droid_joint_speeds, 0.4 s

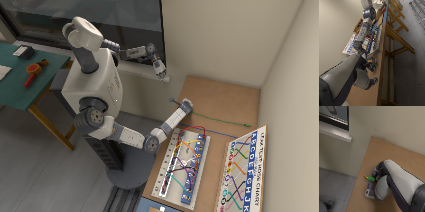R joints 36 -1 -59 64 56 -54 -14, 464 171 -10, -28 14 -95, 45 89 0, 13, tips 17 27 106, 17 67 108, 7 43 74, -10 40 66, -21 39 60. L joints -31 37 29 119 95 -76 -88, 337 325 118, 34 -19 -92, -19 95 -26, 11, tips 15 -28 124, 15 -65 126, 7 -44 74, -10 -40 66, -21 -39 59. Torso joints 847. Base. Camera 444 -677 1203, -9 58 -81, 100 4 -8

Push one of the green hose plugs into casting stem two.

[0.00, -0.01, 0.00, -0.05, 0.01, 0.02, -0.03, 0.88, 0.002, 0.007, 0.000, 0.001, -0.007, 0.002, 0.000, 0.000, 0.000, 0.000, 0.000, 0.000, 0.000, 0.000, 0.000, 0.00, 0.00, 0.00, 0.00, 0.00, 0.00, 0.00, 0.88, 0.000, 0.005, 0.000, 0.000, -0.005, 0.000, 0.000, 0.000, 0.000, 0.000, 0.000, 0.000, 0.000, 0.000, 0.000, 0.000, 0.000, 0.000, 0.000]
